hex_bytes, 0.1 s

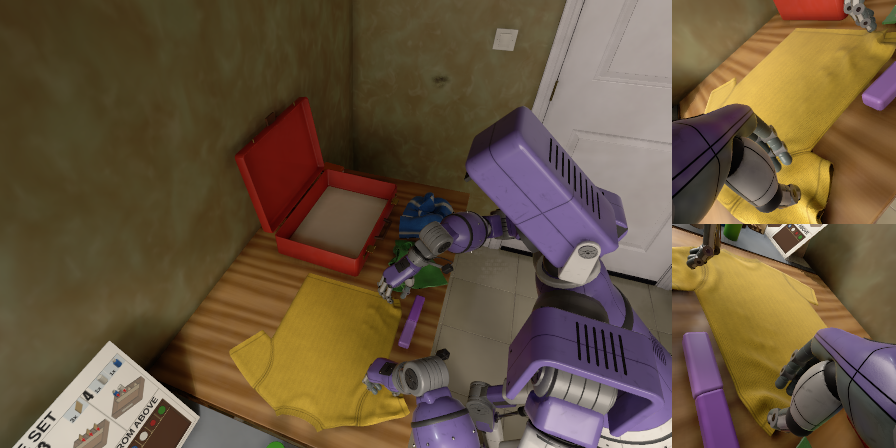R 145 957 724, 0 100 0, -96 -1 -28, 24, tips 15 28 124, 21 66 126, 4 67 125, -13 67 122. L 95 967 459, 7 100 -2, 78 -7 -63, 24, tips 15 -27 125, 21 -66 125, 4 -66 125, -12 -67 122. Base. Camera 1009, -2 67 74, 100 3 0

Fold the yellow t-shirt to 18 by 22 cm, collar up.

7F280080B7FC8018A8C0380080080080080080080080080080080080080280C807813805726C02800800800800800800800800800800800800800800800
